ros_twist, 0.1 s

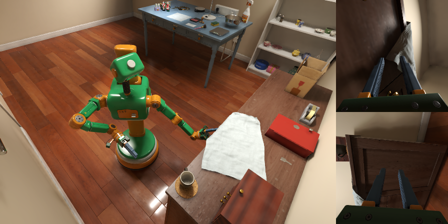R 390 66 627, 67 70 -26, -19 -18 -97, 30. L 245 602 662, 40 53 75, -44 -60 66, 37. Camera 908 200 1554, -69 6 -72, 4 100 5

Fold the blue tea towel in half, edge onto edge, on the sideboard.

right_twist: {linear: {x: 0.000, y: 0.000, z: 0.000}, angular: {x: 0.00, y: 0.00, z: 0.00}}
right_gripper: {position: 0.030}
left_twist: {linear: {x: 0.016, y: 0.016, z: 0.006}, angular: {x: 0.00, y: 0.00, z: 0.00}}
left_gripper: {position: 0.037}
